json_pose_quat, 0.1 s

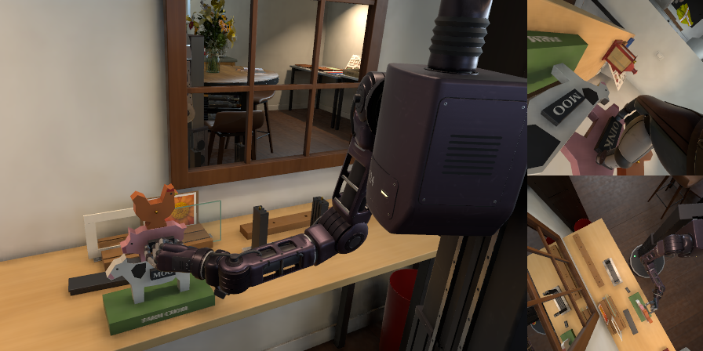R 498 -243 193, 44 -90 0, 90 44 0, 35, tips 12 6 104, 12 71 105, 5 38 53, -8 36 47, -18 35 43. Base. Camera 336 542 684, -7 -93 -37, -100 5 6
{"arm": {"position": [0.498, -0.243, 0.193], "rotation": [0.602, 0.374, 0.598, -0.374], "gripper": 0.035, "thumb": [0.012, 0.006, 0.104], "index": [0.012, 0.071, 0.105], "middle": [0.005, 0.038, 0.053], "ring": [-0.008, 0.036, 0.047], "little": [-0.018, 0.035, 0.043]}, "base": [0.000, 0.000, 0.000]}

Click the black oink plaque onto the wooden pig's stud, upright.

{"arm": {"position": [0.500, -0.249, 0.194], "rotation": [0.602, 0.375, 0.598, -0.374], "gripper": 0.020, "thumb": [0.014, 0.036, 0.099], "index": [0.015, 0.042, 0.099], "ring": [-0.008, 0.035, 0.048], "little": [-0.018, 0.034, 0.044]}}
